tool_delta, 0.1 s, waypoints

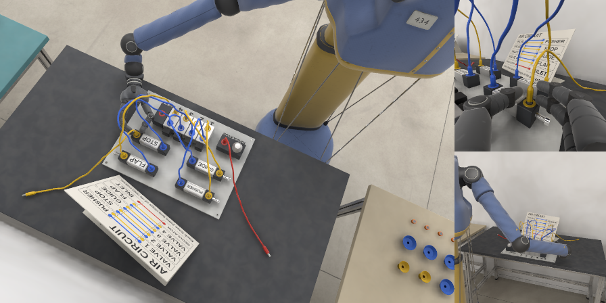R -245 1171 486, 10 10 -99, -99 -3 -10, 24, tips 0 -25 175, 15 21 177, -15 21 177. Base. Camera 1251, 10 94 32, 99 -10 0

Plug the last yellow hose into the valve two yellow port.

R501500500500500500506t500498502i500504501m500504501 B500500500
